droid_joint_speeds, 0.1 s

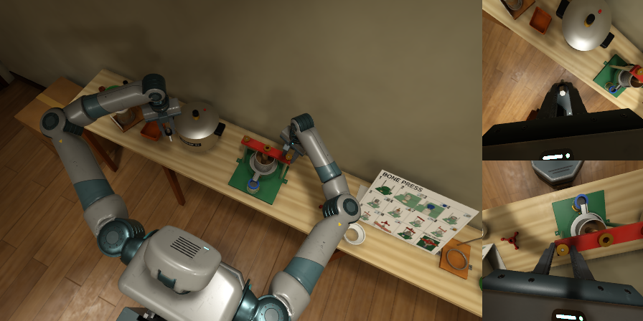R joints 81 17 -74 73 78 -100 73, 715 -88 254, 0 0 -100, 35 94 0, 39. L joints 106 65 -84 115 105 -105 -82, 501 378 410, 0 0 -100, 71 -71 0, 27. Torso joints 779. Base. Camera 44 -126 1411, 42 17 -89, 45 -89 5

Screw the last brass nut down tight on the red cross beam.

[0.05, 0.02, -0.07, 0.01, 0.07, 0.03, -1.78, 0.69, 0.00, 0.00, 0.00, 0.00, 0.00, 0.00, 0.00, 0.84, 0.000, 0.000, 0.000, 0.00]
